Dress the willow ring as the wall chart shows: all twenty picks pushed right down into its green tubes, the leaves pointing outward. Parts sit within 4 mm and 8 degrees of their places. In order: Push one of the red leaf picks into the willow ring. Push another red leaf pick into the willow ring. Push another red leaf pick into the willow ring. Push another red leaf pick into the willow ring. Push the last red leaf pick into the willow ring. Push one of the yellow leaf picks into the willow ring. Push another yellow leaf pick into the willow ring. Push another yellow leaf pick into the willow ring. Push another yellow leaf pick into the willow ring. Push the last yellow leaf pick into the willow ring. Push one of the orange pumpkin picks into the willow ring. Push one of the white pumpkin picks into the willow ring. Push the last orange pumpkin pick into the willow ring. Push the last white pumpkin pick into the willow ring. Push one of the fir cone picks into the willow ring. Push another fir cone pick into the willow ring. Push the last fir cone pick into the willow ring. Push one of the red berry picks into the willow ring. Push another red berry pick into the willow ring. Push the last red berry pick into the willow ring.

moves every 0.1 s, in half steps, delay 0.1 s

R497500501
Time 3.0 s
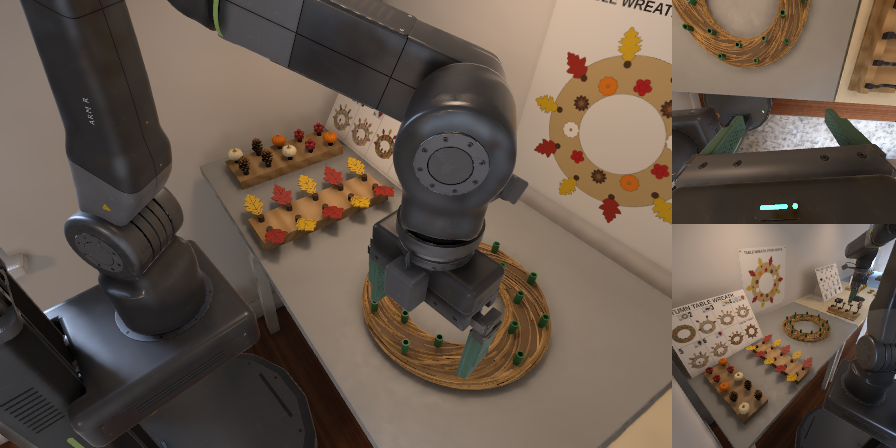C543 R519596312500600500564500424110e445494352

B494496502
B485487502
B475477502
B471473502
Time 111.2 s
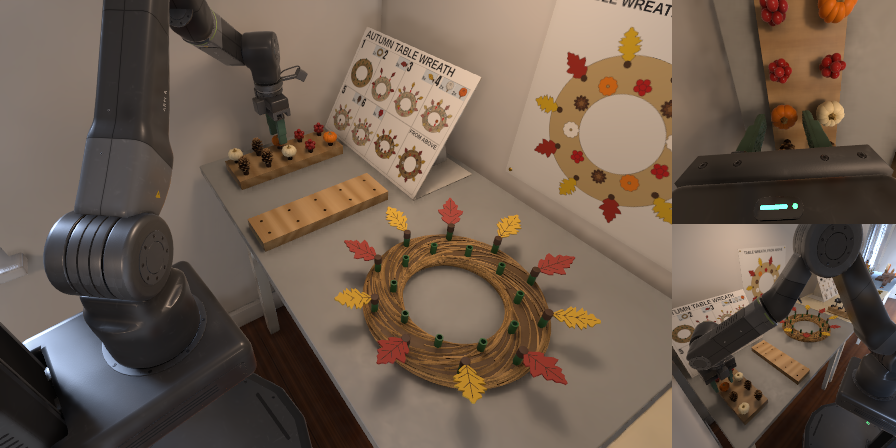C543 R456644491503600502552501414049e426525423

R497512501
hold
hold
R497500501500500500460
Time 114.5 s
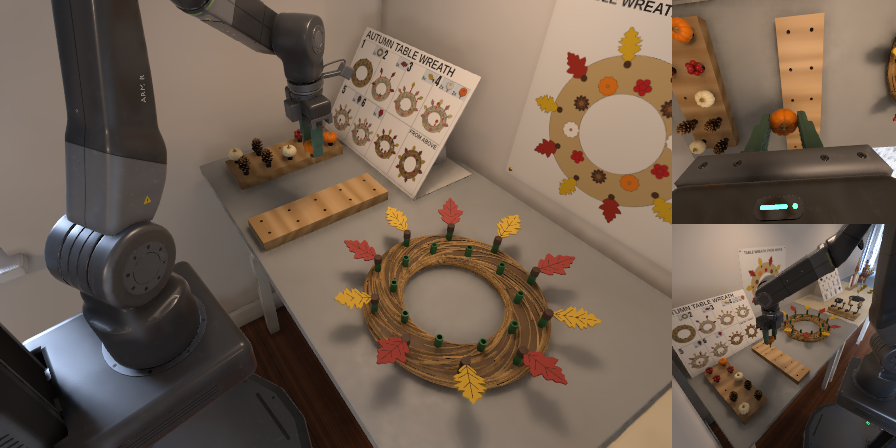C543 R486618434502600503552501414036e435498378

R548502403
R548500403
R548500403
R548500403
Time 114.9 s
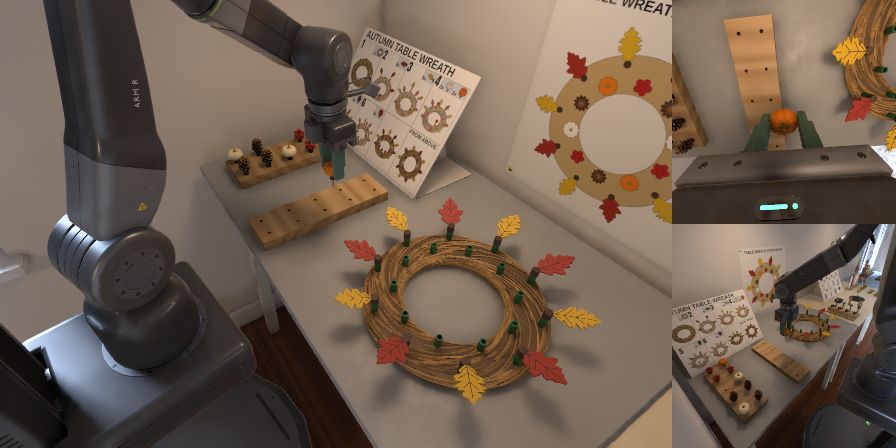C543 R497619413502600503552501414036e438495369

R547502404
R548502403
R548500403
R548500403
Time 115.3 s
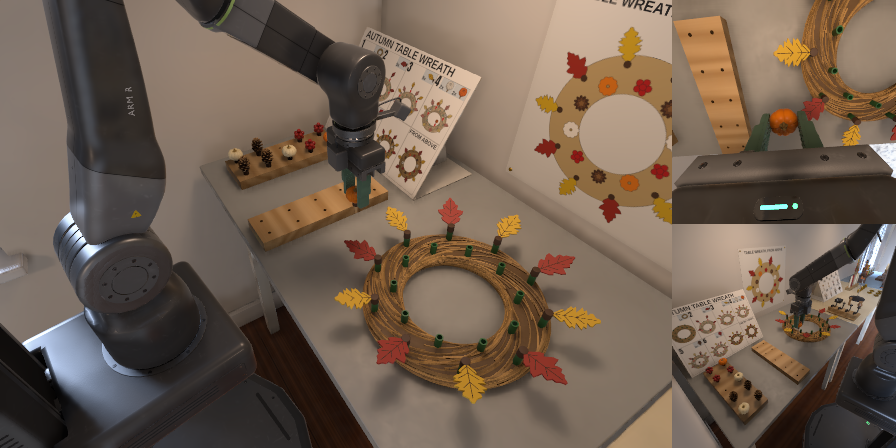C543 R508619391502600503552501414036e441495362

R549500404
R549500404
R551500402
R549500401
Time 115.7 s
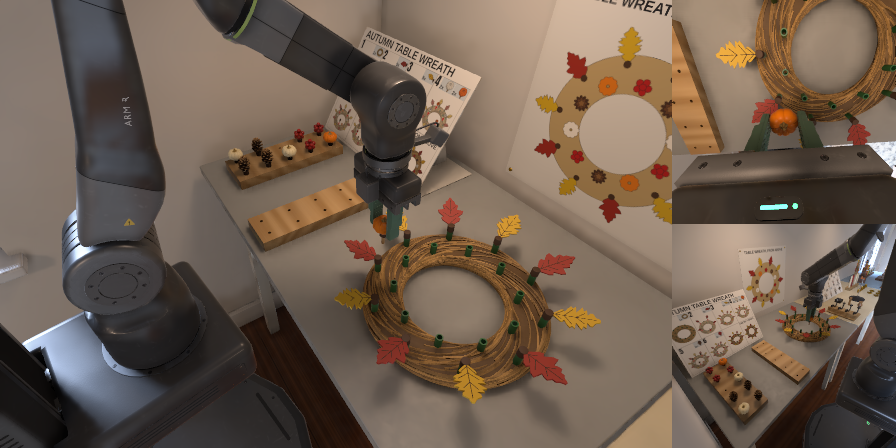C543 R520619368502600503552501414036e447496357

R551502402
R549508404
R547516407
R540540419
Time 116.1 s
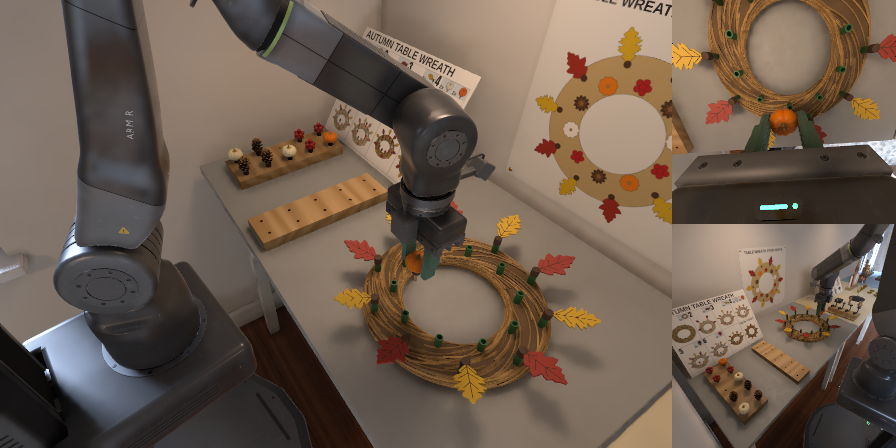C543 R530620350502600503552501414036e456498351

R531558437
R516556465
R506542487
R498522499
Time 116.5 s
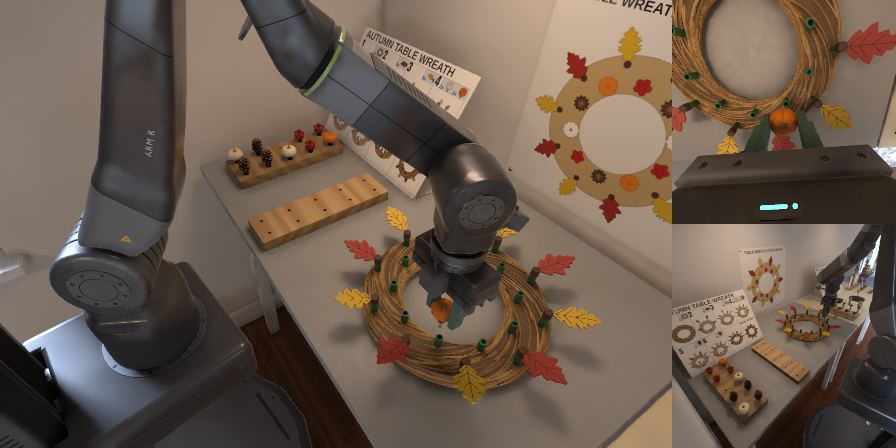C543 R536630338502600502552501414036e467503349

hold
hold
hold
hold
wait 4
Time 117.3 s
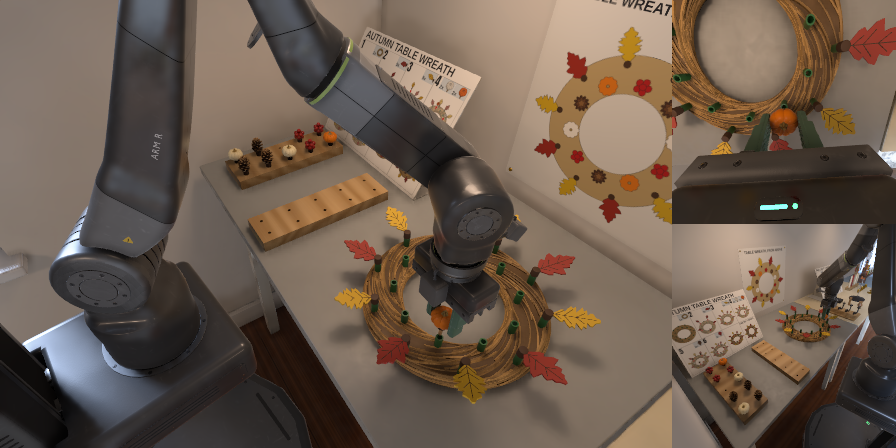C543 R536632338503600502552501414036e468503349

R497506501
R497510501
R497510501
R496510502
R496510502
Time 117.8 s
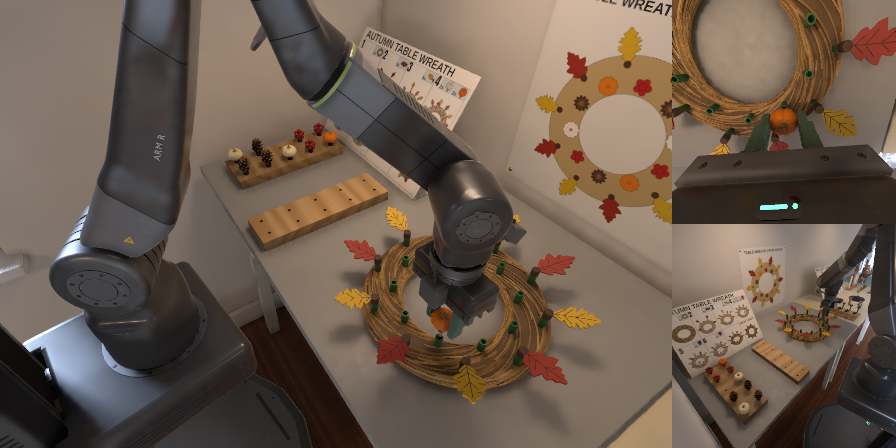C543 R536634338503600502552501414036e469504349

R497510501
R497510501
R496510500
R496510500
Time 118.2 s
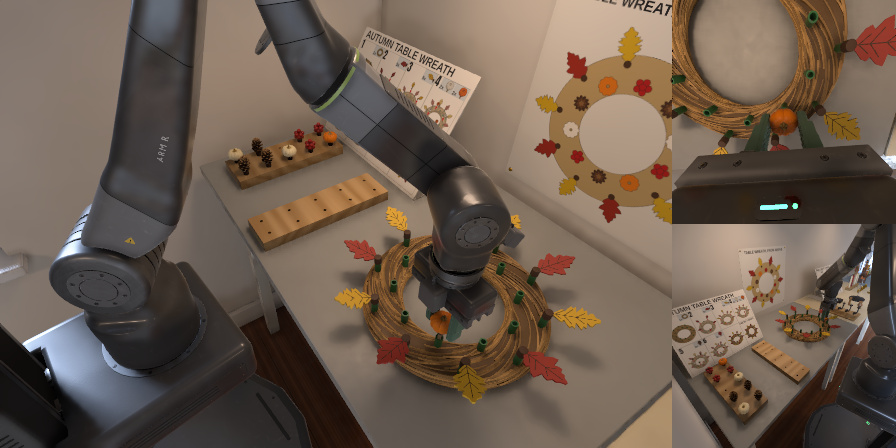C543 R536636339503600502552500414036e471505349

R497510501
R497510501
R497510501
R497510501
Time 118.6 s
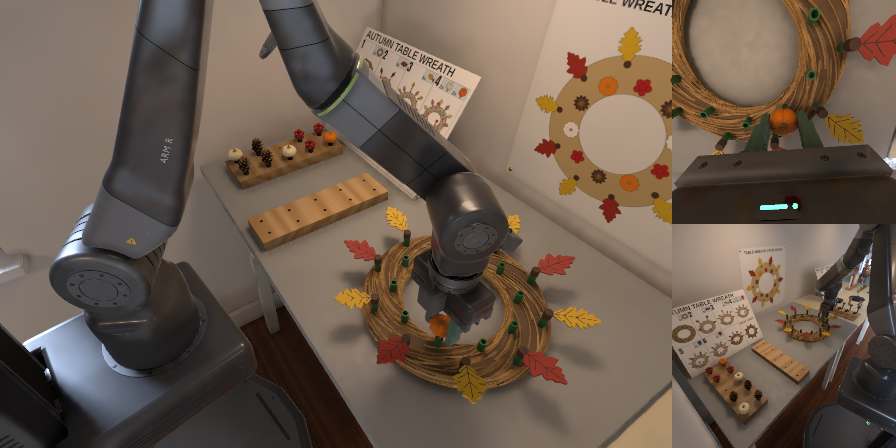C543 R536638338503600502552501414036e472506349

R497508501500500500514
hold
hold
hold
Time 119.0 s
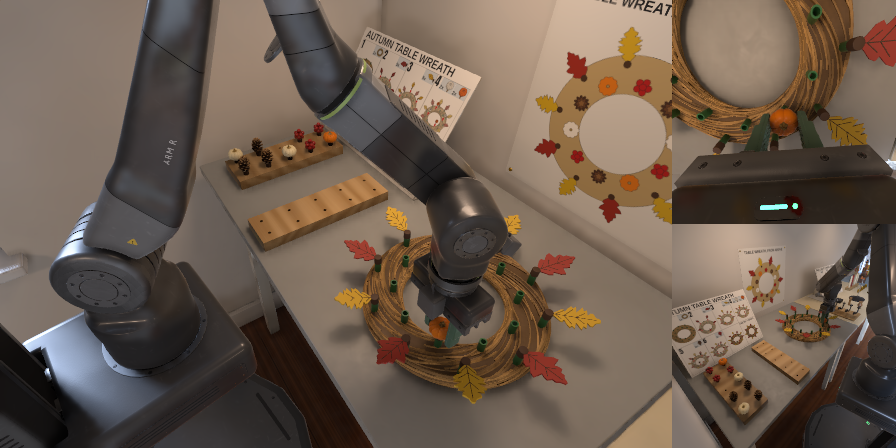C543 R536639338502600502552501414036e473506349

hold
hold
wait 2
R497490501
R497480501
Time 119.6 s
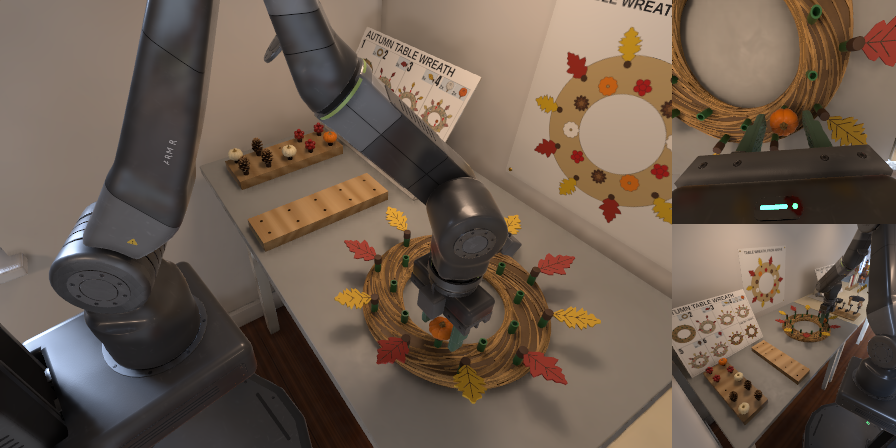C543 R536638338502600502552501414050e473506349

R496466500
R493454503
R480448521
R465452542
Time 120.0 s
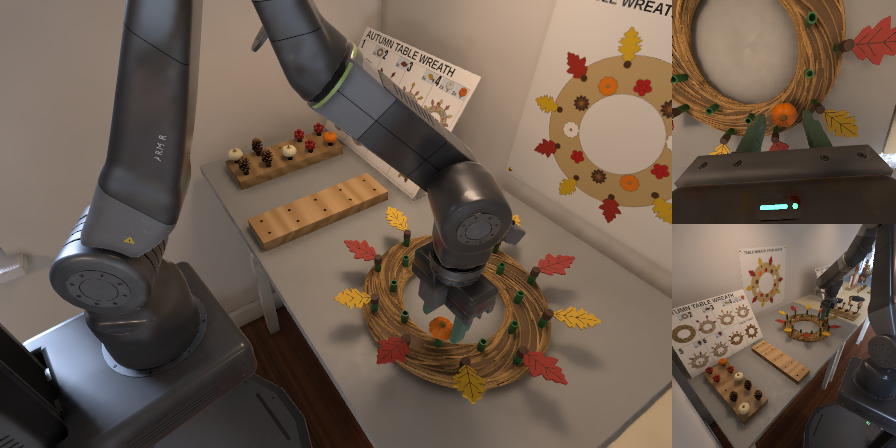C543 R535629340503600502552501414050e465502349

R448466566
R437482581
R430494588
R429498590
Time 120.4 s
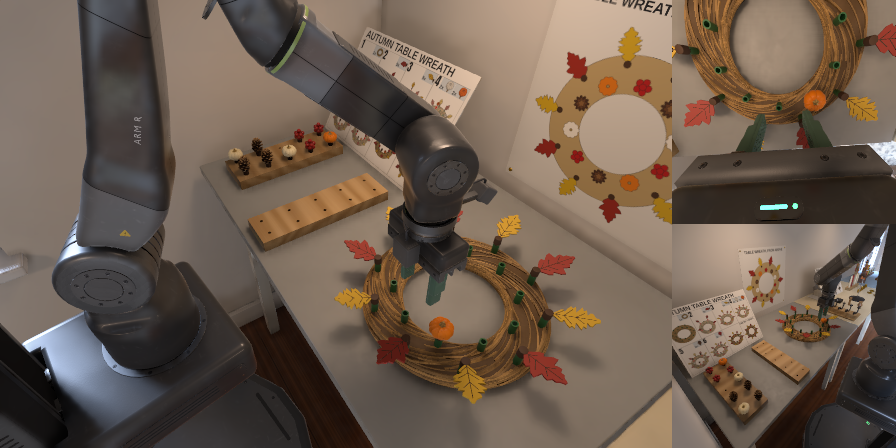C543 R524624354503600502552500414050e452497355

R429500590
R429502590
R429502590
R429502590
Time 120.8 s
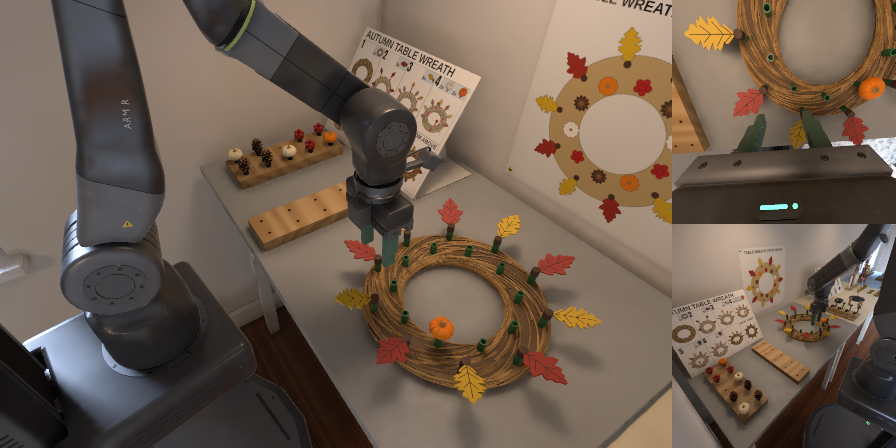C543 R510624372503600502552500414050e442495359

R428502592499500502500
R428500592
R428502592
R428502592
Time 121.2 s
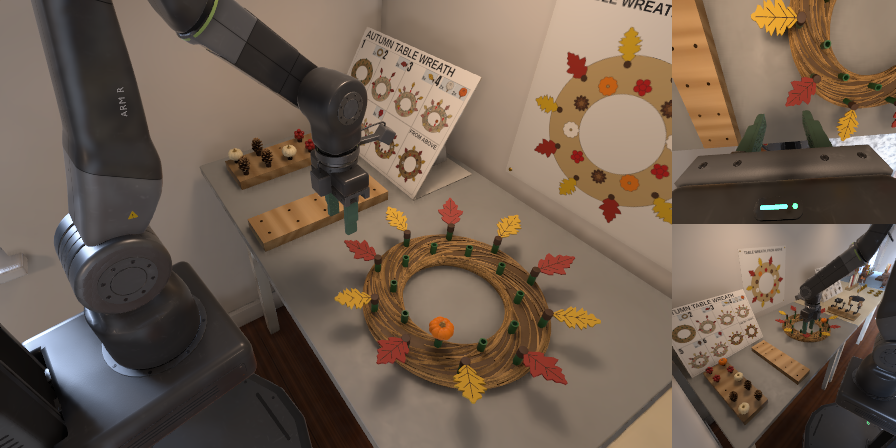C543 R495624391503600501552499414050e435494364

R428502592
R428502592501500503500
R428502592
R428502592
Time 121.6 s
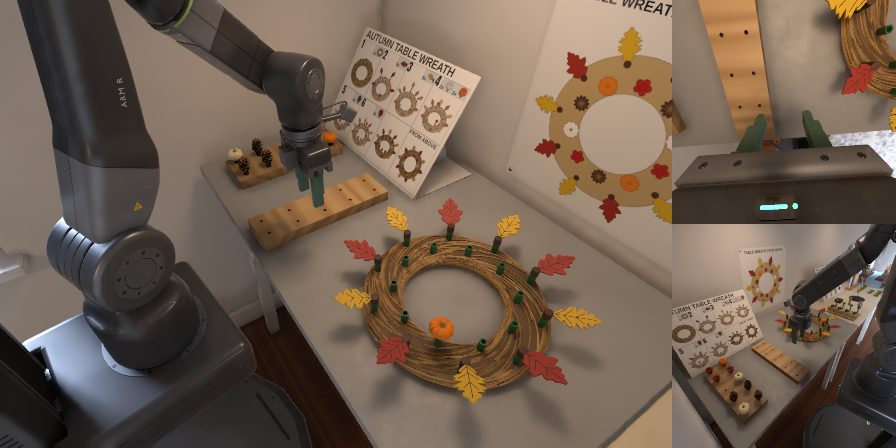C543 R480624410502600500552499414050e430494370

R428502592
R428502592
R429504590
R429504590501500503500
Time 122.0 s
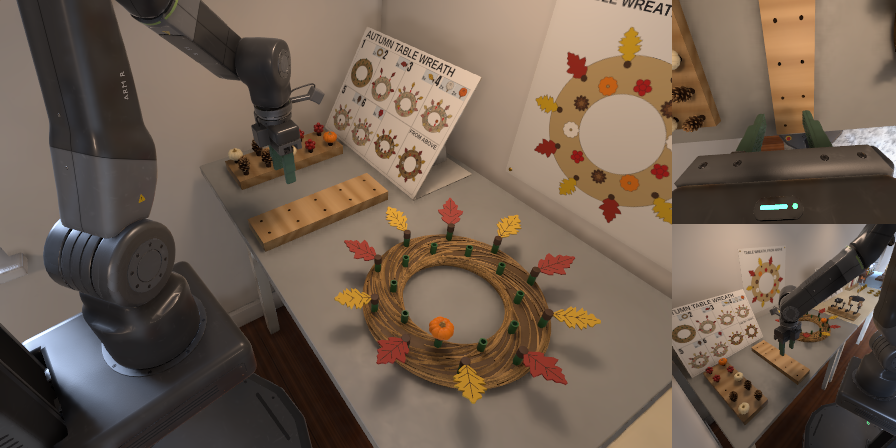C543 R465624429502600501552500414050e426496378

R429504593
R429502593
R428502592
R429504590
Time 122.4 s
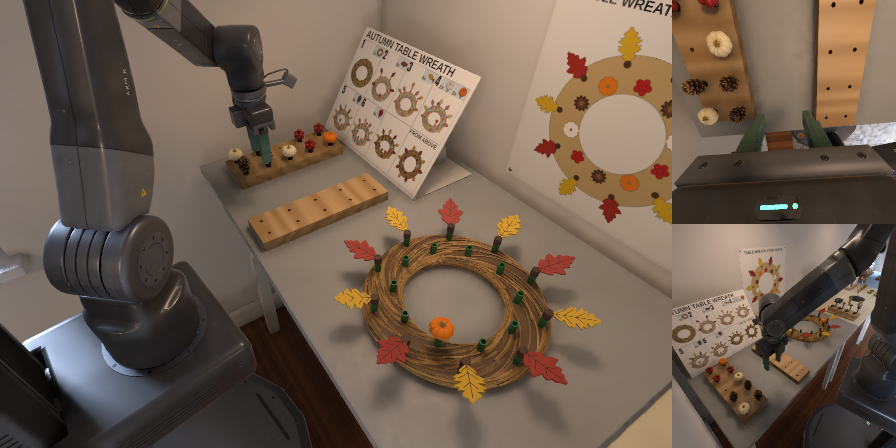C543 R450624448501600501552500414050e421500389

R429506590
R430510588499500502500
R436524582
R446538570
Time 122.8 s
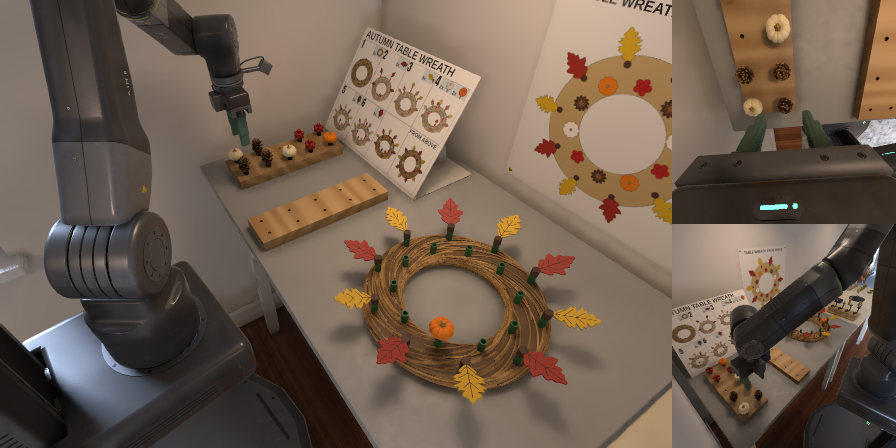C543 R436625467501600500552500414050e415507401

R464542544
R481536519
R494522506
R497510501
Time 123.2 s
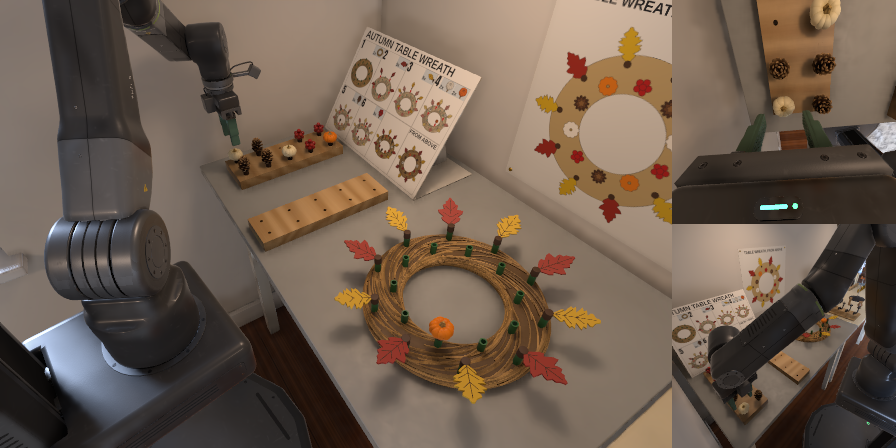C543 R429633475500600500552500414050e413511409

hold
hold
R498520499
R498540499
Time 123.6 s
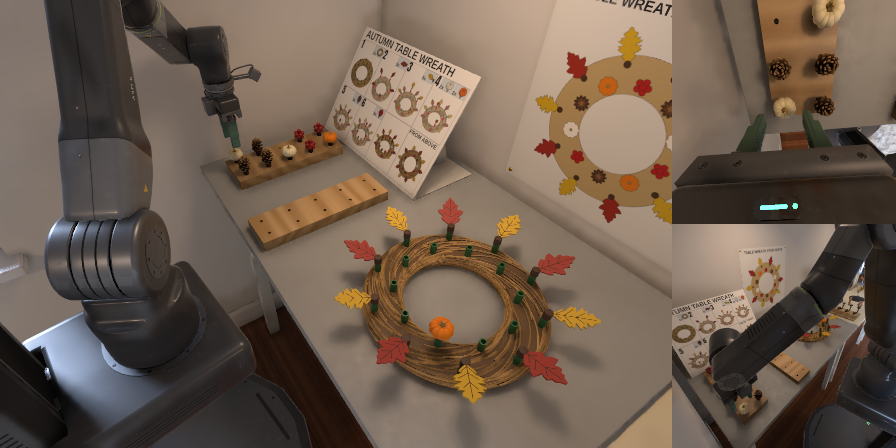C543 R429633475500600500552500414050e413512409

R498550499
R496548500
R496536500
R497524501
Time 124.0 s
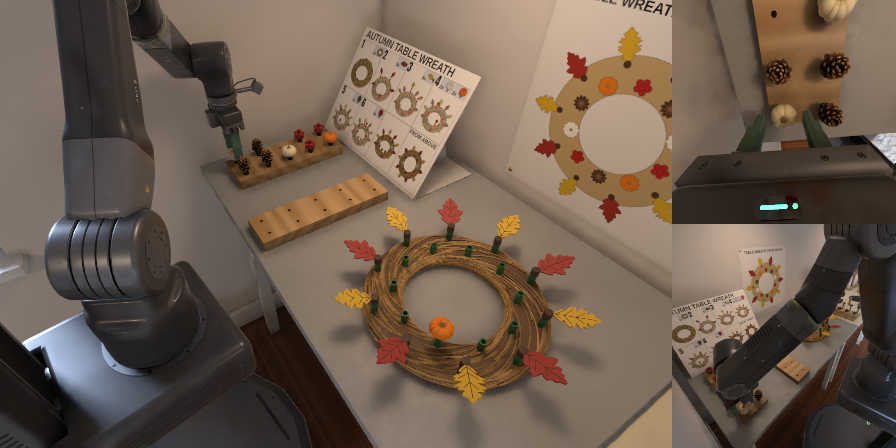C543 R429643475500600500552500414050e412516415

hold
R498504499
R498502499500500500460
R497502501500500500460
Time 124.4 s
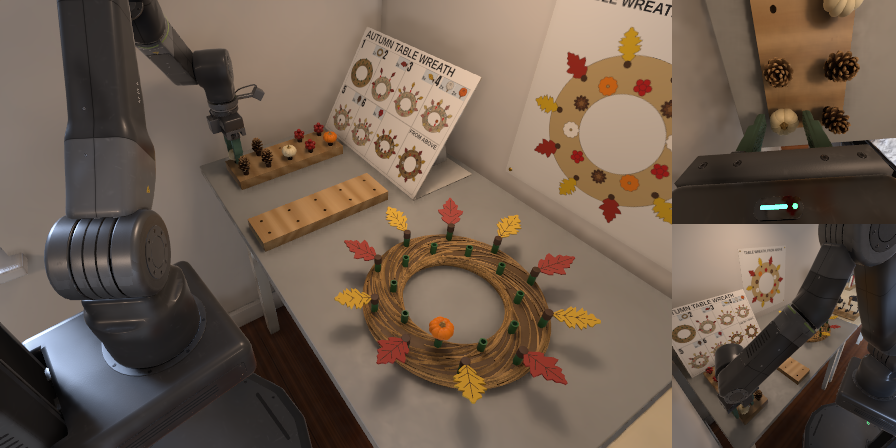C543 R430645475500600500552500414050e413517415

R497502501500500500460
hold
R497502501500500500460
R497502501500500500490
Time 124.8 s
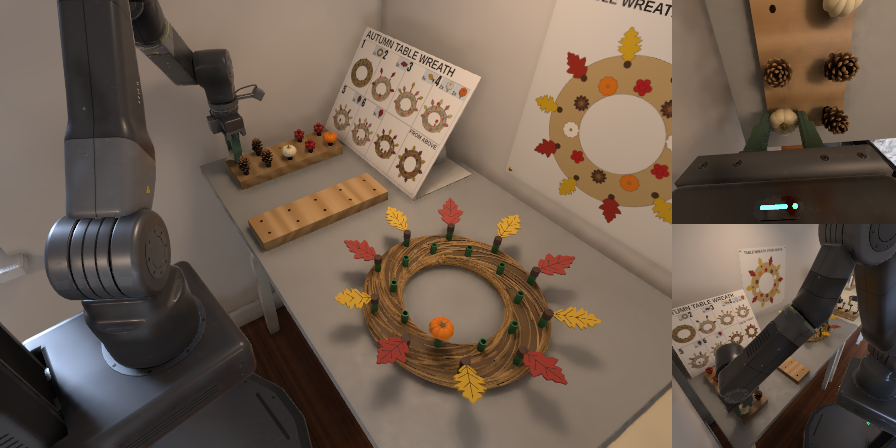C543 R430645475500600500552500414036e413517415

R497502501500500500490
R496502500500500500490
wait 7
R497504501
hold
hold
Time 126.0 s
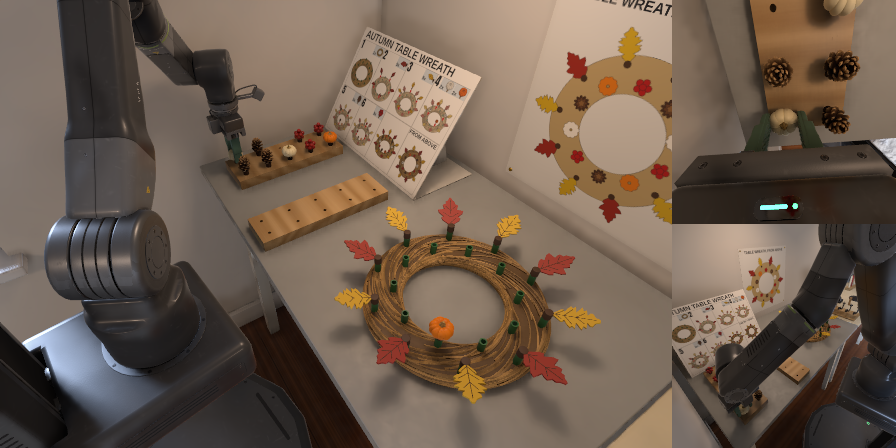C543 R429645475500600500552500414036e413517415

R498494499
R498482499
R497466501
R497452501
R503438495
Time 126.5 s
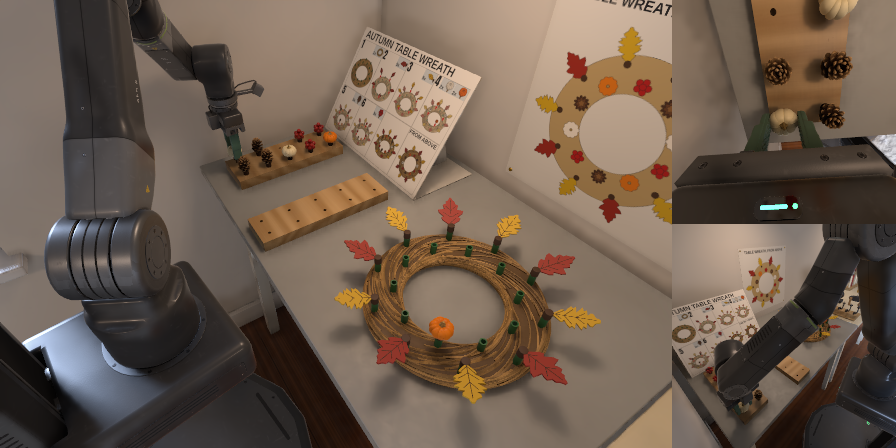C543 R430638475500600500552501414036e413513411

R510426487
R527424472
R544430454
R561454439
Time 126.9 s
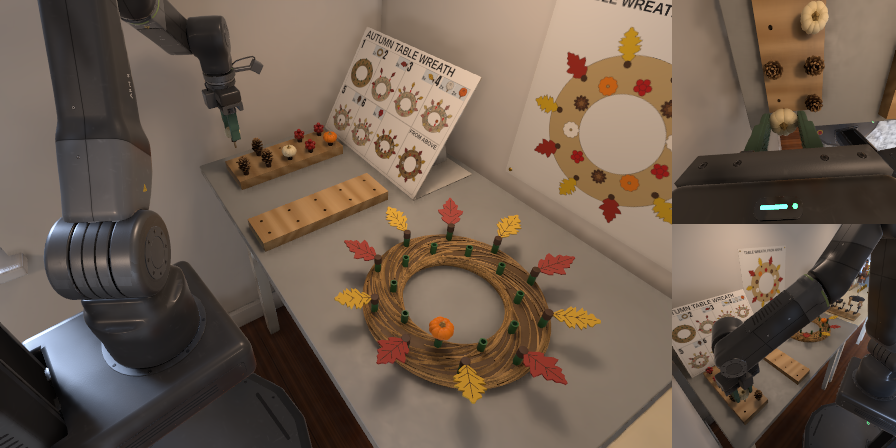C543 R434624470500600501552501414036e416505398

R572478429
R576494425
R576500425
R575502424
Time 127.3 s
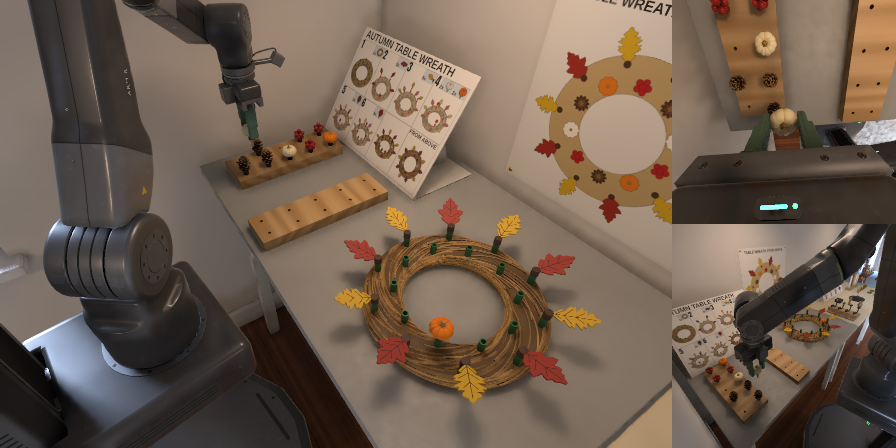C543 R450619455499600501552501414036e423499387

R575502424
R576502425
R575502427
R575502427
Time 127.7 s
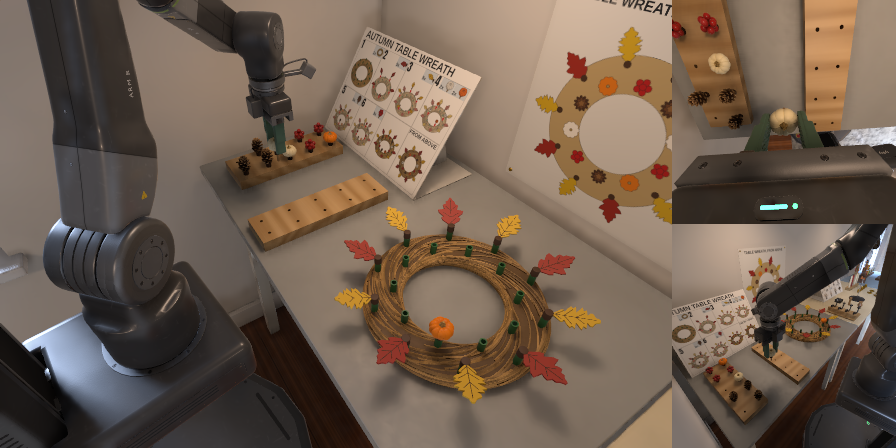C543 R468619439499600501552501414036e429497379

R575502424
R576502425
R576500425
R576500425
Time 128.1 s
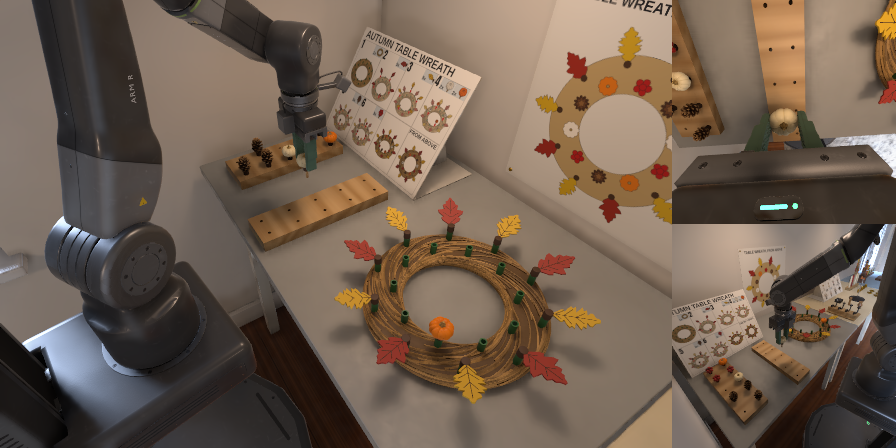C543 R485619422499600501552501414036e434496373

R576502425
R576502425
R576502425
R576500425
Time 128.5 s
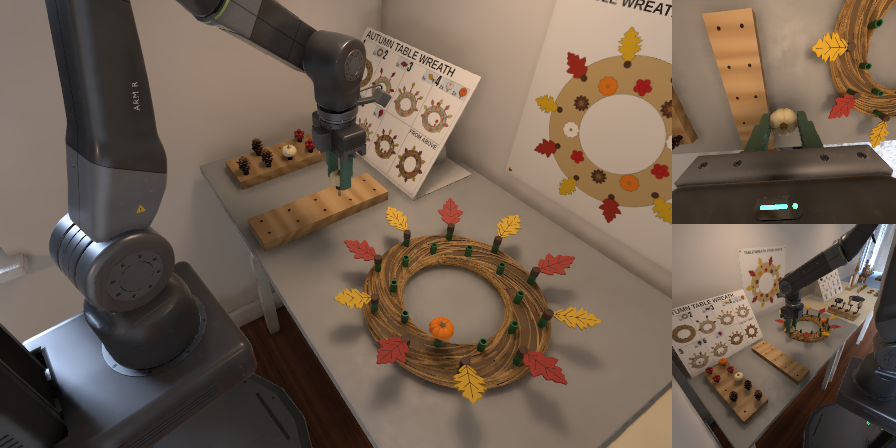C543 R502619406499600501552501414036e441496369

R576502425
R578508426
R574518428
R564538438
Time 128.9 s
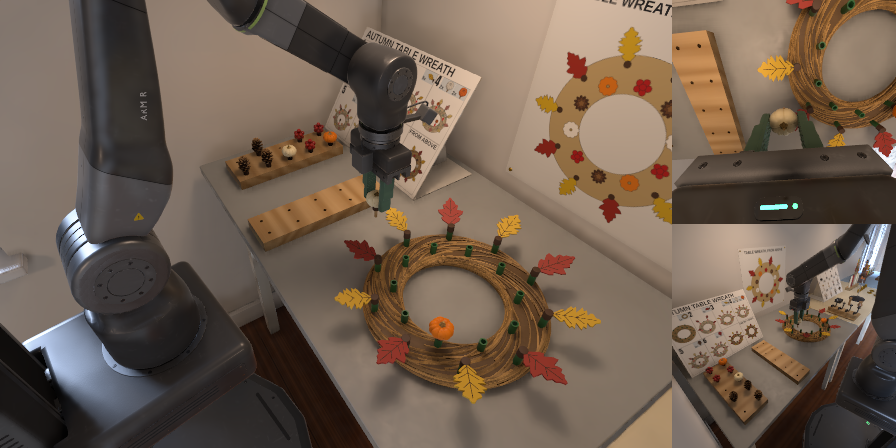C543 R519620390499600501552501414036e451498366

R550558453
R527556474
R508542491
R498522499
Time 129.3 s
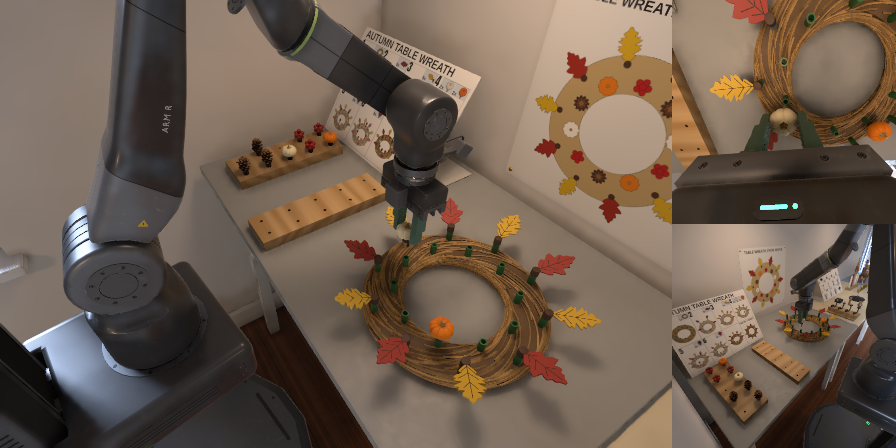C543 R528630381499600501552501414036e462503368

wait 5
R496500502
hold
hold
hold
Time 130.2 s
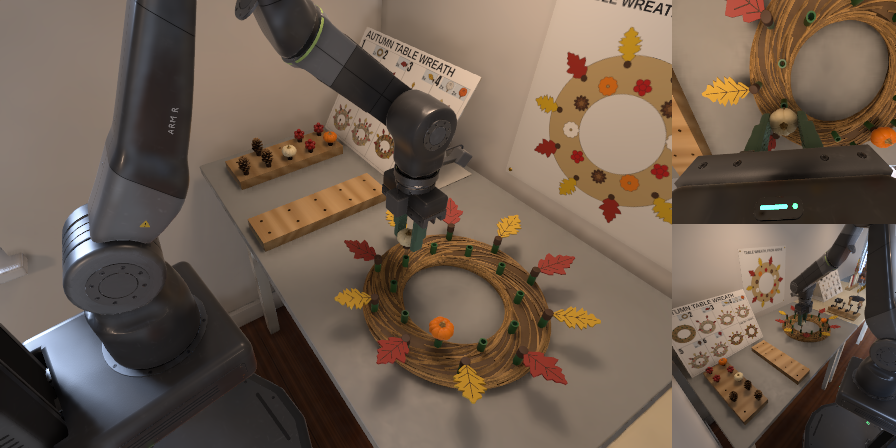C543 R528632381500600500552501414036e462503368

R497502501
R497506501
R497508501
R497510501
R497510501
R497510501
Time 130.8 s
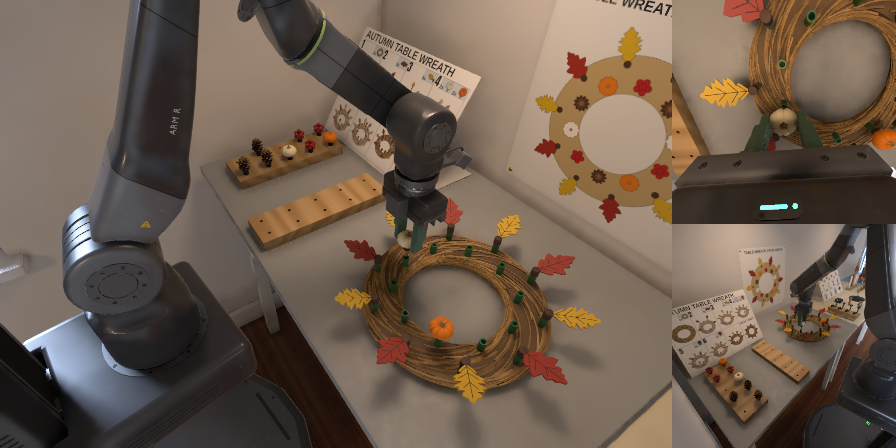C543 R528633381500600500552501414036e464504369

R497510501
R497510501
R496510500
R496510500
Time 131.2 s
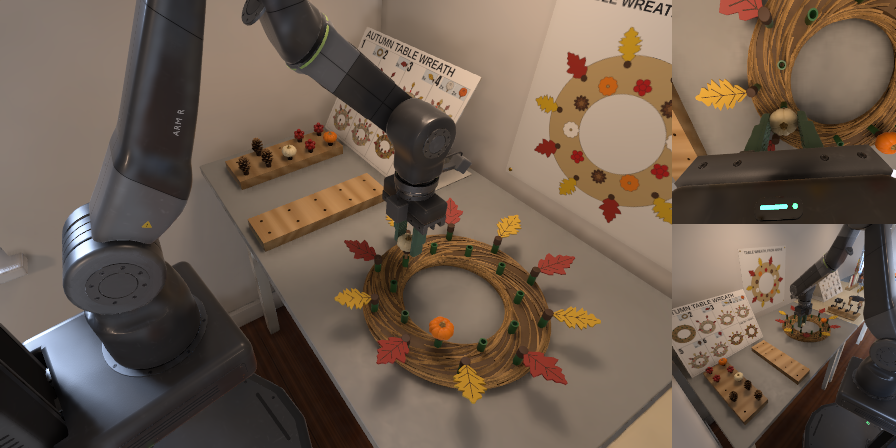C543 R528635381500600500552501414036e465505369

R497510501
R497512501
R497512501
R496510502
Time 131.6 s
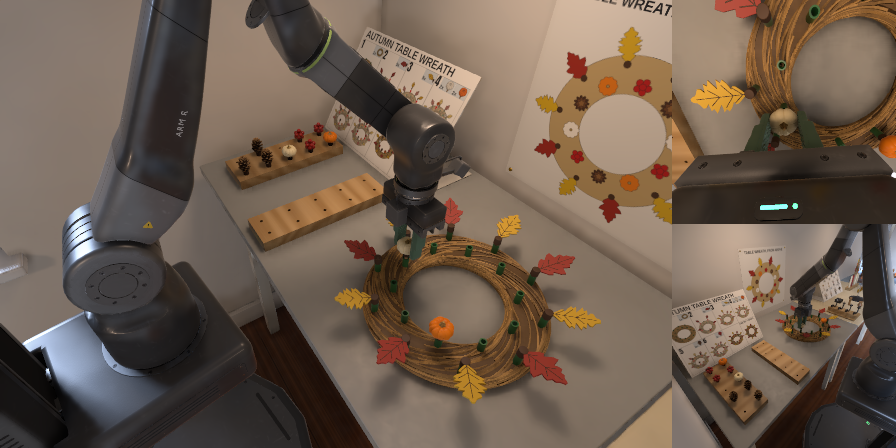C543 R528638381500600500552501414036e466506370

R497506501500500500513
hold
hold
hold
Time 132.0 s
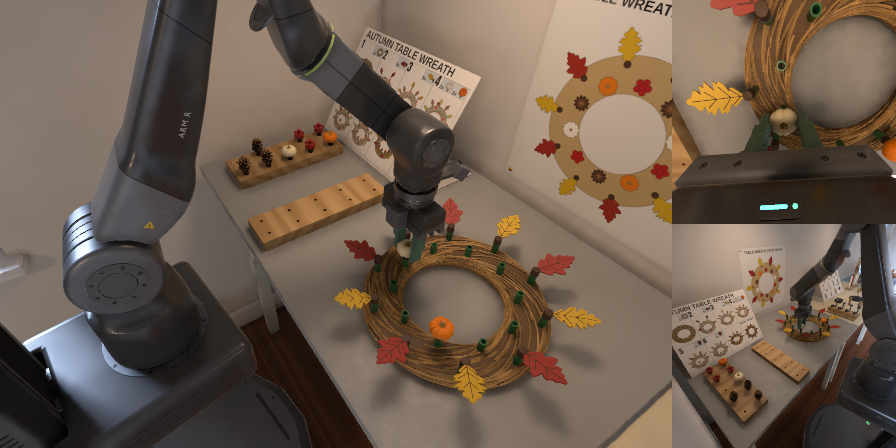C543 R528639381499600501552501414036e467506370

hold
hold
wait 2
R495492501
R495480501
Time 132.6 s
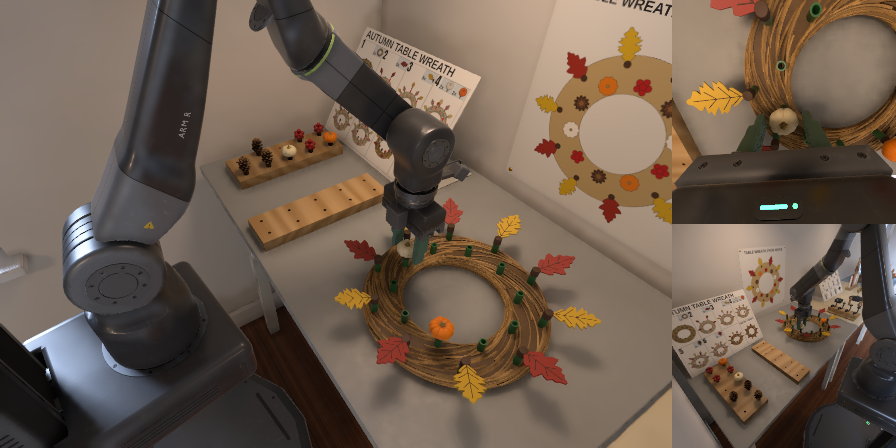C543 R528638381499600500552501414049e467506370

R497464501
R497456505
R490452524
R481454547
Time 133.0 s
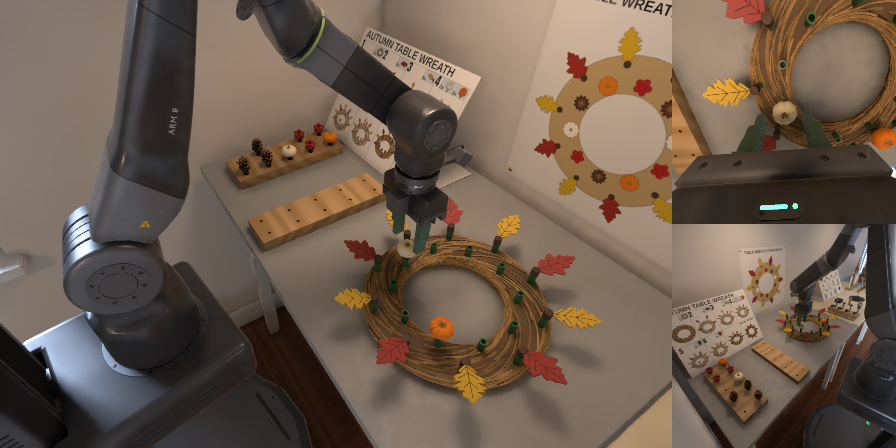C543 R528629383500600501552501414049e460502368

R472466572
R467482592
R465494600
R463500602
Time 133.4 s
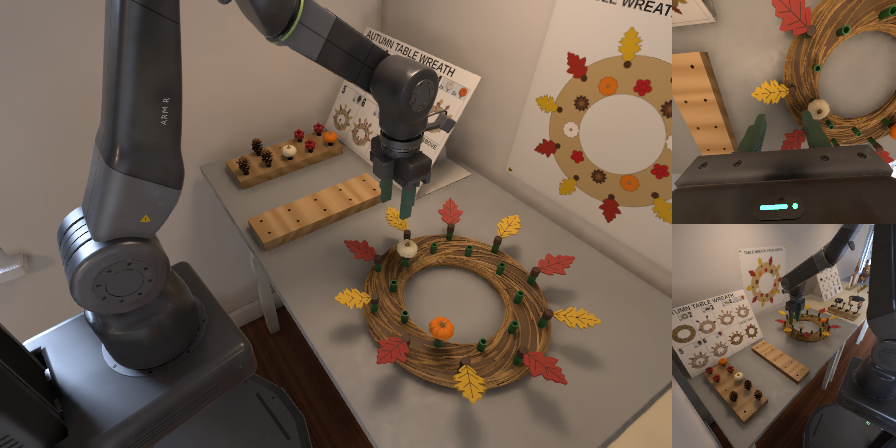C543 R522624401500600500552500414049e455502374

R463502602
R464502602
R465500600
R463500599
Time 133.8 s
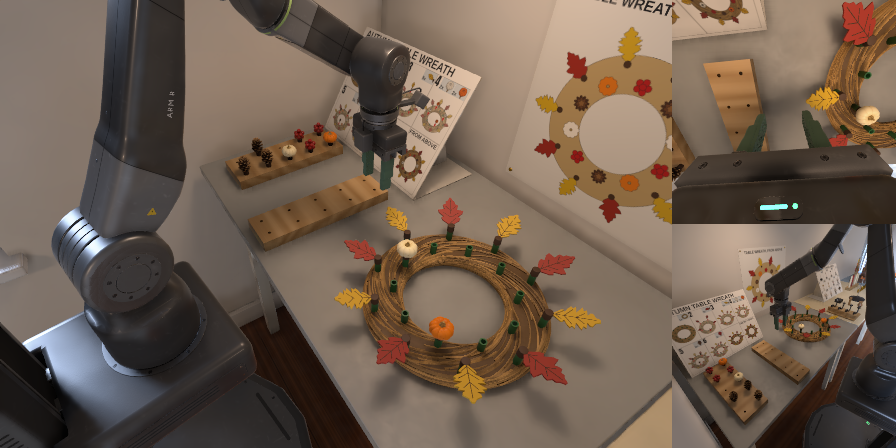C543 R514624423500600500552500414049e452504383

R463502599
R464502602
R464502602
R465502600
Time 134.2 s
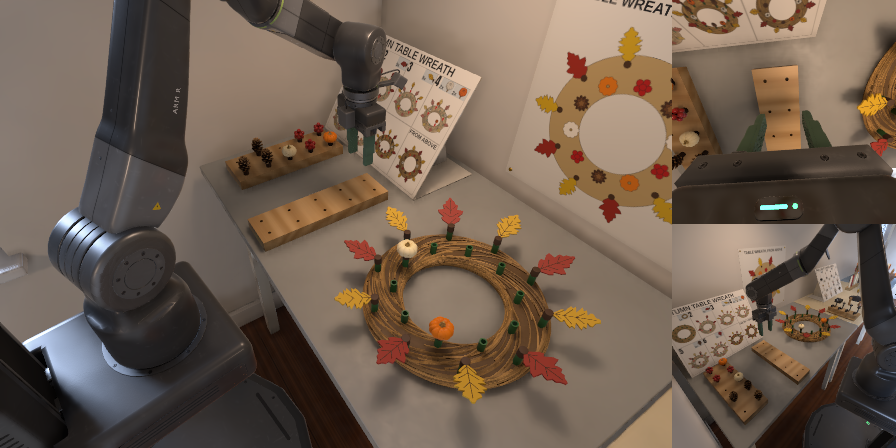C543 R506624447500600500552500414049e449508394

R465502600
R465502600
R465500600
R465500600
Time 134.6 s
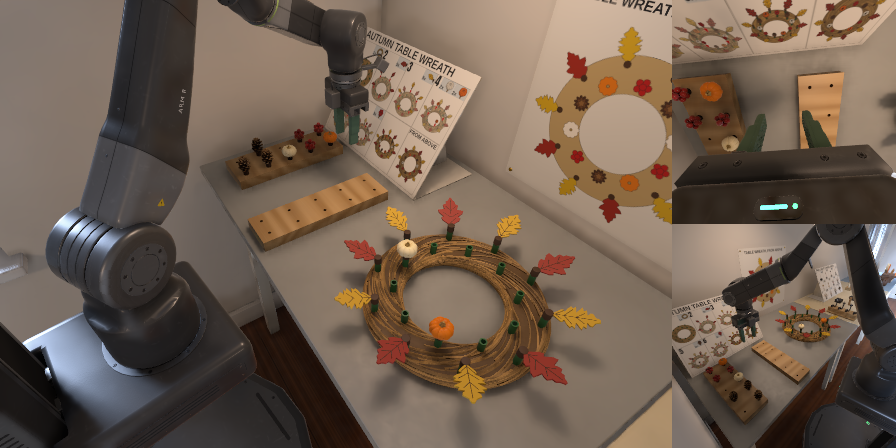C543 R500624466500600500552500414049e447514405

R463504602
R463510599
R467526588
R474538573
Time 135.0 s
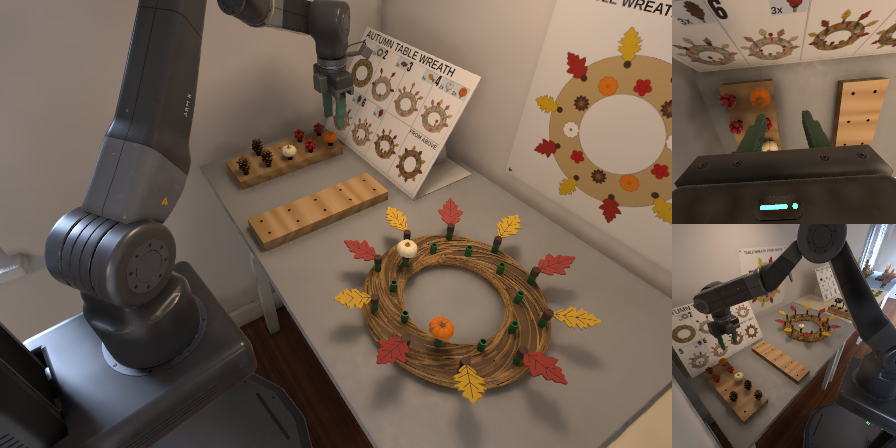C543 R492628489500600500552500414049e445524418

R482540545
R490534520501500498500
R495520504
hold
